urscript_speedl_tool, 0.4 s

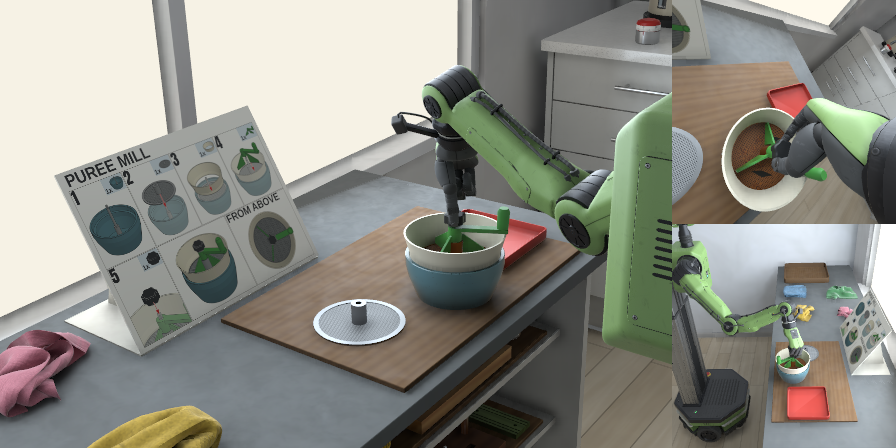R 160 616 1440, 6 97 -25, 13 24 96, 15, tips 15 26 124, 15 68 125, 7 43 65, -10 41 58. Base. Camera 764, -2 40 92, 100 5 0

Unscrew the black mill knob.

speedl(in_tool([0.005, -0.003, 0.000, -0.38, -1.00, -1.58]), a=5)
rq_move(255)
set_thumb([0.000, 0.000, 0.000])
set_index([0.000, 0.000, 0.000])
set_middle([0.000, 0.005, -0.009])
set_ring([0.000, 0.003, -0.004])
set_base([0.000, 0.000, 0.000])
